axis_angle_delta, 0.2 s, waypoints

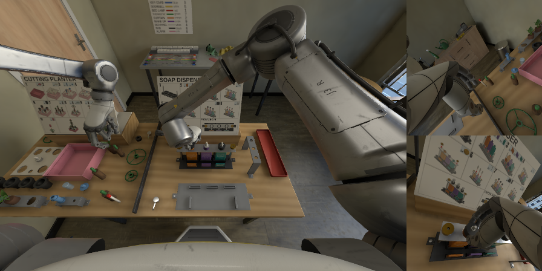R 519 61 155, 2 3 -100, 91 -41 0, 28, tips 15 28 134, 25 72 135, 6 71 135, -11 47 60. L 465 369 273, 0 -1 -100, 97 -22 0, 50, tips 13 -17 134, 25 -84 136, 6 -84 135, -11 -43 71. Base. Head 0 50. Camera 133 3 685, 64 0 -77, 0 -100 0

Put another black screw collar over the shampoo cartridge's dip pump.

right position: 0.0 0.0 0.0; gripper: 1.3; thumb: -0.2 2.0 -0.5; index: -0.1 -1.1 -0.3; middle: 0.1 -0.8 -0.3; ring: 0.0 0.0 0.0
left rotation: 0.76 0.10 -0.65 0.1; gripper: 5.1; thumb: 0.0 0.0 0.0; index: 0.0 0.0 0.0; middle: 0.0 0.0 0.0; ring: 0.0 0.0 -0.1
base: 0.0 0.0 0.0
head: 0.1 0.0
